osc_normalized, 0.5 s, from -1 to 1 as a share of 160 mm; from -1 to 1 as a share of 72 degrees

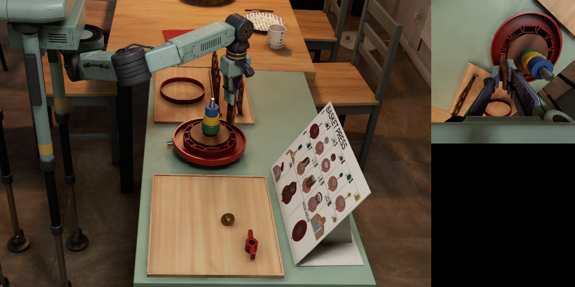R 710 -92 189, 0 0 -100, -85 -53 0, 11. Base. Camera 525 -1712 1187, 7 80 -59, 100 -4 7

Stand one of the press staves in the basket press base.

[-0.006, 0.007, -0.138, 0.000, 0.000, 0.000, 1.00, 0.000, 0.000, 0.000]
